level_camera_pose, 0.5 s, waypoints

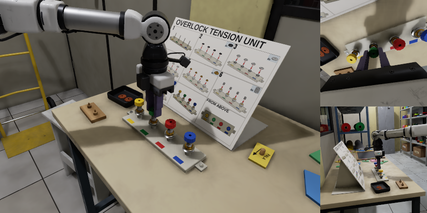R -8 340 519, 0 100 0, 57 0 -82, 28. Camera 417, 1 54 84, 100 -3 0
R498585380500600500557500418028

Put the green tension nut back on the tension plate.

R498585380500600499546499411043
